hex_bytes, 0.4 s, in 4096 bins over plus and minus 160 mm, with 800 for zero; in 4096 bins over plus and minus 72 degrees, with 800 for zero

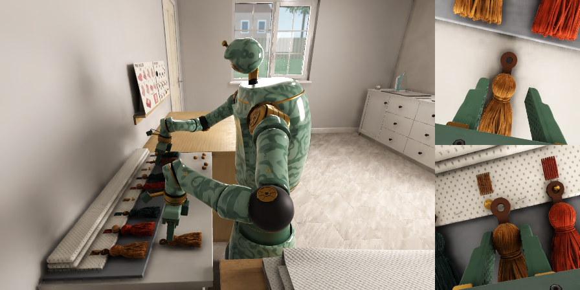R -320 509 1042, -34 94 -1, -3 0 100, 29. L -153 516 548, -16 99 0, -1 0 100, 43. Base. Camera 1350, 0 37 93, 100 1 0

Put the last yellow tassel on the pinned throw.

8257388CE800800800FFF7B97DF95D8008008009B0800800800
